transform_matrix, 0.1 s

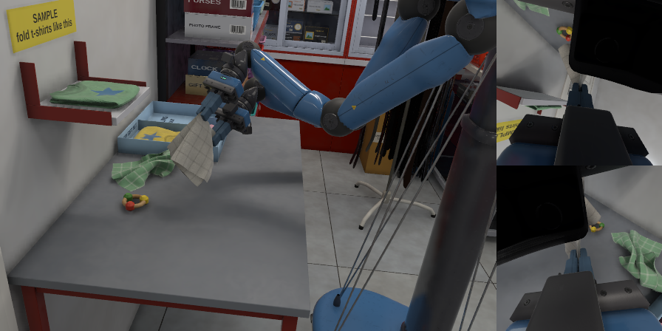R 621 4 967, 45 75 -48, 88 -47 9, 6. L 641 59 1059, 43 68 -59, -88 47 -10, 4. Base. Camera 457 1141 1443, 5 -90 -43, -99 -8 7
right matrix: 0.155 0.878 0.452 0.621 0.459 -0.470 0.754 0.004 0.875 0.090 -0.476 0.967; gripper: 0.006
left matrix: -0.215 -0.877 0.431 0.641 -0.562 0.471 0.679 0.059 -0.799 -0.096 -0.594 1.059; gripper: 0.004
base: 0.000 0.000 0.000

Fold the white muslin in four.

left gripper: 0.006
